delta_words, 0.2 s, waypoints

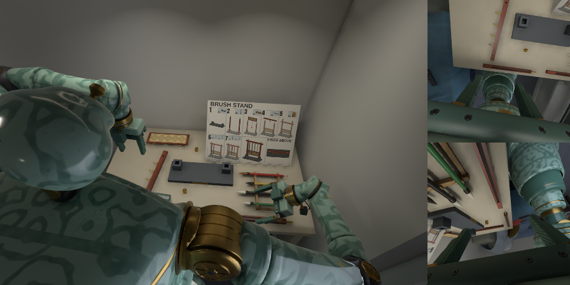R 178 767 376, -73 68 7, -8 1 -100, 110. L -255 556 467, 0 100 0, 99 0 -16, 60. Base. Camera 893, 1 74 67, 100 -2 0

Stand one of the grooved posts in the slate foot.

R left 1 tipaway 0 L right 0 B500500500
